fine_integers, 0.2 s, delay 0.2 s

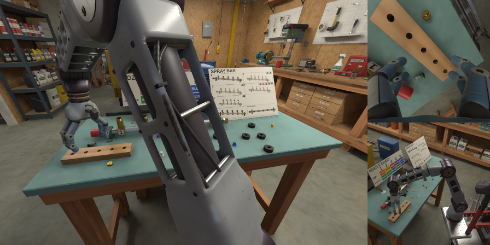R 866 45 64, -4 10 -99, -21 97 11, 89, tips 18 -53 147, 18 53 146, -18 53 147, -18 -53 147. Base. Head -47 27. Camera 312 123 366, 61 -65 -46, -73 -68 0
86639,4487,6414,3359,-30919,-1608,8935,1842,-5256,14658,1842,5279,14643,-1842,5261,14665,-1842,-5292,14656,0,0,0,-8175,4799

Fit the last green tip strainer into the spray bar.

89198,3603,5879,-2919,-34006,165,6358,1842,-4348,14509,1842,3357,13278,-1842,3371,13300,-1842,-3368,13291,-11,-5,1,-8173,4800
